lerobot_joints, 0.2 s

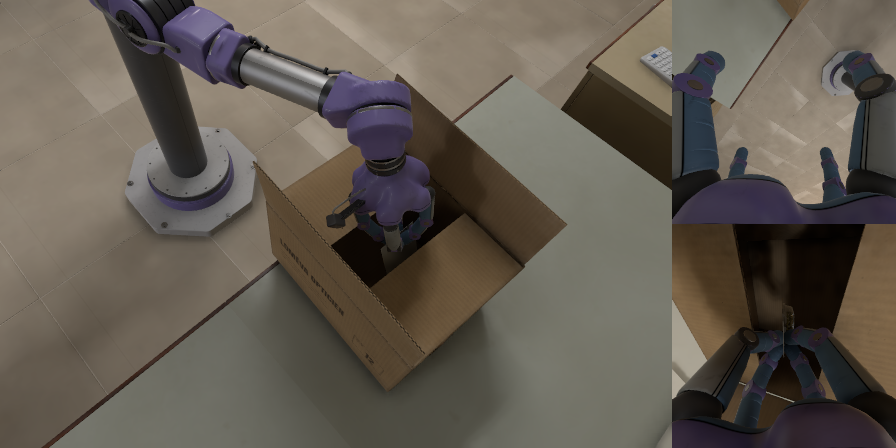R joints 67 8 31 29 -95 -88, 872 -389 219, 32 -9 -94, -31 93 -19, 3, tips 0 -11 178, 12 0 178, 1 12 178, -11 0 177. L joints 94 -20 21 66 -153 148, 738 -4 485, 0 0 -100, -45 -89 0, 195, tips 0 110 179, 110 0 179, 0 -110 179, -110 0 179. Camera 880 -791 971, -14 45 -88, 91 41 7
{"right_j1.pos": 67.1, "right_j2.pos": 8.4, "right_j3.pos": 31.4, "right_j4.pos": 29.3, "right_j5.pos": -95.4, "right_j6.pos": -88.2, "right_grip.pos": 2, "right_thumb_x.pos": 0.0, "right_thumb_y.pos": -11.1, "right_thumb_z.pos": 178.0, "right_index_x.pos": 11.9, "right_index_y.pos": 0.1, "right_index_z.pos": 178.2, "right_middle_x.pos": 0.7, "right_middle_y.pos": 11.6, "right_middle_z.pos": 178.2, "right_ring_x.pos": -10.6, "right_ring_y.pos": -0.2, "right_ring_z.pos": 176.8, "left_j1.pos": 94.1, "left_j2.pos": -20.3, "left_j3.pos": 20.9, "left_j4.pos": 66.0, "left_j5.pos": -153.2, "left_j6.pos": 148.3, "left_grip.pos": 100, "left_thumb_x.pos": 0.0, "left_thumb_y.pos": 109.8, "left_thumb_z.pos": 178.8, "left_index_x.pos": 109.9, "left_index_y.pos": 0.0, "left_index_z.pos": 178.8, "left_middle_x.pos": 0.0, "left_middle_y.pos": -109.9, "left_middle_z.pos": 178.8, "left_ring_x.pos": -109.9, "left_ring_y.pos": 0.0, "left_ring_z.pos": 178.8}

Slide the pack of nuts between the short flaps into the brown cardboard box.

{"right_j1.pos": 69.0, "right_j2.pos": 8.3, "right_j3.pos": 25.4, "right_j4.pos": 26.5, "right_j5.pos": -89.4, "right_j6.pos": -90.7, "right_grip.pos": 0, "right_thumb_x.pos": 0.0, "right_thumb_y.pos": -2.4, "right_thumb_z.pos": 172.8, "right_index_x.pos": 1.9, "right_index_y.pos": -3.0, "right_index_z.pos": 172.8, "right_middle_x.pos": -1.4, "right_middle_y.pos": 1.5, "right_middle_z.pos": 173.0, "right_ring_x.pos": 5.3, "right_ring_y.pos": 0.7, "right_ring_z.pos": 166.1, "left_j1.pos": 94.1, "left_j2.pos": -20.3, "left_j3.pos": 21.0, "left_j4.pos": 66.2, "left_j5.pos": -153.3, "left_j6.pos": 148.5, "left_grip.pos": 100, "left_thumb_x.pos": 0.0, "left_thumb_y.pos": 109.8, "left_thumb_z.pos": 178.8, "left_index_x.pos": 109.9, "left_index_y.pos": 0.0, "left_index_z.pos": 178.8, "left_middle_x.pos": 0.0, "left_middle_y.pos": -109.9, "left_middle_z.pos": 178.8, "left_ring_x.pos": -109.9, "left_ring_y.pos": 0.0, "left_ring_z.pos": 178.8}
